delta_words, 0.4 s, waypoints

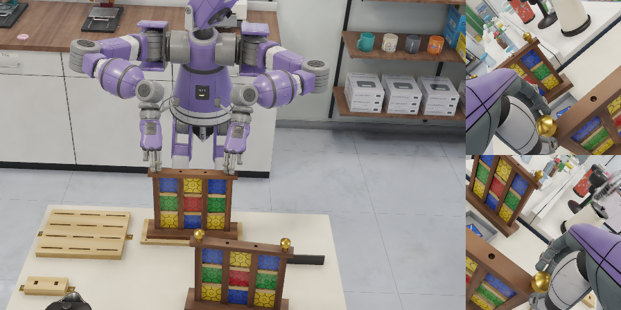R -190 1073 1443, -1 100 0, 9 0 -100, 30, tips 15 24 124, 24 69 125, 7 69 125, -11 41 60. L 42 1072 1444, -1 100 0, 15 0 99, 30, tips 15 -25 124, 24 -70 125, 6 -69 125, -10 -41 60. Base. Camera 1367, 3 58 81, 100 -5 0

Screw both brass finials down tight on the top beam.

R left 1 up 1 ccw 41 tipright 1 open 1t500500500i500501500m500500500r501499505 L left 1 near 1 ccw 41 open 1t500500500i500500500m500500500r500501506 B501500500
